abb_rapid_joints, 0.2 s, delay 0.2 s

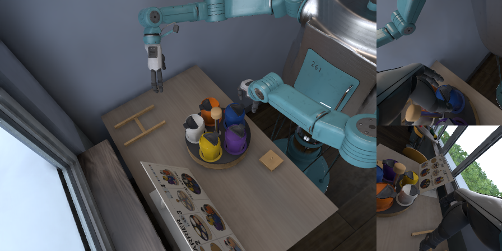R joints 68 52 -40 66 90 -85 -46, 549 -392 292, 0 0 -100, 61 79 0, 96, tips 16 -12 123, 22 105 125, 4 106 125. L joints 97 6 -102 99 -81 41 168, 328 -130 232, 1 0 -100, 18 98 0, 58, tips 14 -11 126, 27 -84 129, 3 -83 130. Torso joints 419. Base. Camera 768 298 1015, -21 -51 -83, -83 54 -12
T_ROB_R: MoveAbsJ [68.4,52.2,-39.9,65.7,90.3,-84.5,-46.5], vmax, fine, tool0;
T_ROB_R: g_MoveTo 96.0;
T_ROB_R: Set_thumb [15.8,-12.3,122.9];
T_ROB_R: Set_index [21.6,104.6,124.6];
T_ROB_R: Set_middle [4.1,106.2,125.2];
T_ROB_L: MoveAbsJ [97.1,5.9,-102.0,98.7,-80.6,41.4,167.7], vmax, fine, tool0;
T_ROB_L: g_MoveTo 57.7;
T_ROB_L: Set_thumb [14.0,-10.5,126.0];
T_ROB_L: Set_index [26.7,-83.7,129.1];
T_ROB_L: Set_middle [2.9,-82.8,130.0];
Set_torso [419.3];
Set_base [0.0,0.0,0.0];

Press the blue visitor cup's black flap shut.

T_ROB_R: MoveAbsJ [68.1,52.1,-40.0,65.6,90.2,-84.3,-46.7], vmax, fine, tool0;
T_ROB_R: Set_thumb [15.7,-12.4,123.5];
T_ROB_R: Set_index [21.6,106.3,123.8];
T_ROB_R: Set_middle [4.3,105.9,125.3];
T_ROB_L: MoveAbsJ [100.3,25.4,-101.5,114.9,-77.3,43.9,162.9], vmax, fine, tool0;
T_ROB_L: g_MoveTo 96.0;
T_ROB_L: Set_thumb [14.9,13.7,122.6];
T_ROB_L: Set_index [22.6,-106.7,123.5];
T_ROB_L: Set_middle [4.2,-106.9,125.3];
Set_torso [421.7];
Set_base [0.0,-0.1,0.0];
